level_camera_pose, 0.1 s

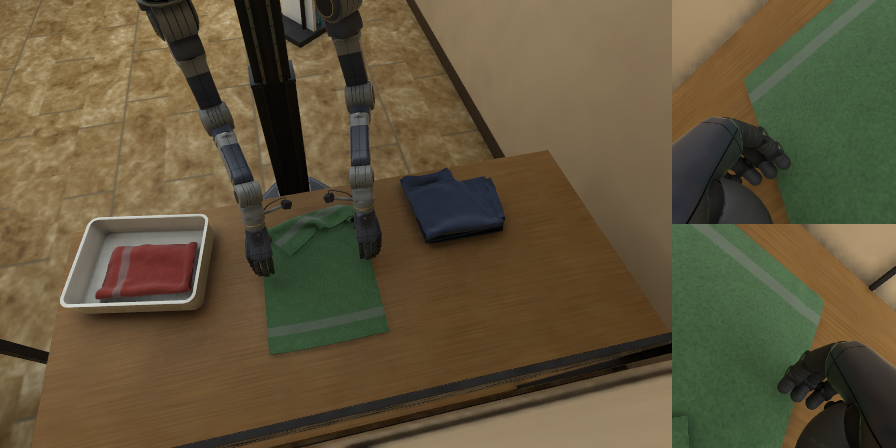R -226 1030 471, 0 100 0, 17 0 -98, 60, tips 15 10 124, 21 84 125, 4 85 125, -12 85 122, -27 84 111. L 66 1030 522, 0 100 0, -17 0 99, 60, tips 15 -9 125, 21 -84 125, 4 -84 125, -13 -85 122, -27 -87 109. Base. Camera 1079, -1 86 50, 100 1 0
R444758368500600500517500402060t500500500i500500500m500500500r500500500l500500500 L517757381500600500483500599060t500500500i500500500m500500500r500500500l500500500 B500500500

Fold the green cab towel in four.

R443760367i500500501l499503499 L516760380500600500483500599060i500501500
